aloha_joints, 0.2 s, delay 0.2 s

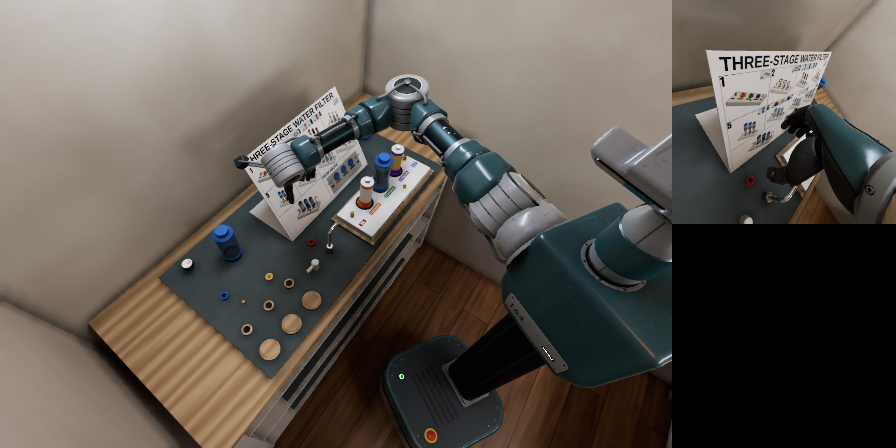R joints -49 87 43 104 59 -110 131, 344 -560 228, 1 -1 -100, -53 -85 0, 66, tips 15 6 124, 21 87 125, 4 88 125, -13 87 122, -27 89 109. Torso joints 767. Base. Camera 479 54 954, -22 -52 -82, -92 39 0
[-0.856, 1.521, 0.758, 1.819, 1.025, -1.918, 2.288, 0.69, 0.015, 0.006, 0.124, 0.021, 0.087, 0.125, 0.004, 0.088, 0.125, -0.013, 0.087, 0.122, -0.027, 0.089, 0.109, 0.767, 0.000, 0.000, 0.000]

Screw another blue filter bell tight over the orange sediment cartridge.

[-0.842, 1.533, 0.768, 1.818, 1.011, -1.907, 2.217, 0.72, 0.015, 0.004, 0.124, 0.021, 0.089, 0.125, 0.004, 0.090, 0.125, -0.013, 0.089, 0.122, -0.027, 0.092, 0.108, 0.767, 0.000, 0.000, 0.000]
